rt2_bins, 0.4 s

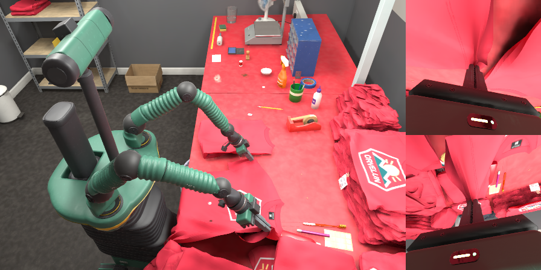R 711 -216 264, 65 -2 -76, 4 100 0, 3. L 633 339 37, 49 11 -86, -23 97 0, 2. Base. Camera 633 -819 1275, -16 72 -68, 98 18 -5

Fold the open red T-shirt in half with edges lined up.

0 172 154 144 127 102 133 248 190 148 128 137 93 127 255 128 128 128
